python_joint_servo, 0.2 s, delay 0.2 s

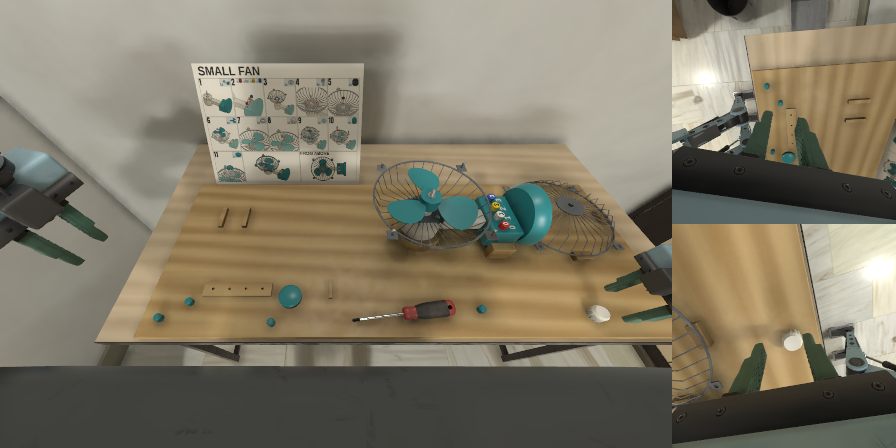R joints 96 100 -83 114 -94 72 -71, 341 -535 68, 1 0 -100, -100 7 -1, 46. L joints 115 78 -69 130 100 -103 -55, 370 353 226, 0 0 -100, 96 -29 0, 29. Torso joints 365. Base. Head 0 55. Camera 201 0 516, 58 0 -82, 0 -100 0
right.servo_j([1.675, 1.737, -1.457, 1.993, -1.632, 1.261, -1.236])
right.gripper.move(0.046)
left.servo_j([2.010, 1.370, -1.199, 2.270, 1.750, -1.798, -0.952])
left.gripper.move(0.029)
torso.move(0.365)
base.move(0.000, 0.000, 0.000)
head.move(0.001, 0.954)

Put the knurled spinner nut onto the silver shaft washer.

right.servo_j([1.620, 1.720, -1.505, 2.019, -1.687, 1.170, -1.182])
